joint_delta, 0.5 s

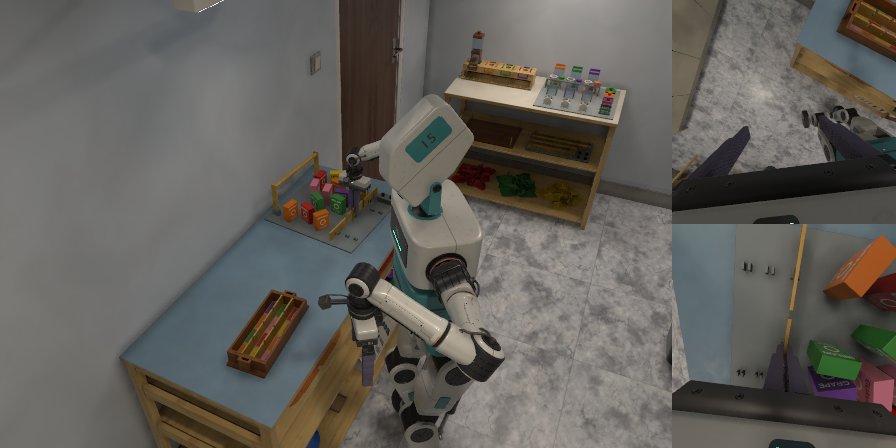R joints 74 118 -103 97 -85 63 -72, 165 -648 49, 0 0 -100, 76 -65 0, 4. L joints 156 75 -123 108 -64 115 -146, 330 399 376, 0 0 -100, 0 -100 0, 128. Torso joints 389. Base. Camera 498 1281 1481, -10 -79 -61, -99 15 -2

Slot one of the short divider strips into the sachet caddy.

R492518652584500636629502 L499502499503498498500500 T503 B500500500
